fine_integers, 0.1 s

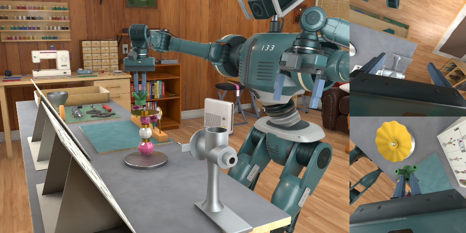R 487 -215 253, 0 0 -100, 88 -48 1, 14. L 289 330 289, 20 0 -98, 0 100 0, 110. Base. Camera 1013 921 467, -50 -83 -25, -86 51 0
48709,-21466,25253,26959,16002,21,1371,28878,32953,28896,19,29388,18,11000,0,0,0

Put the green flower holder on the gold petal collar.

49959,-16693,27244,26023,17532,149,0,28876,32948,28887,21,29390,2,11000,13,5,3
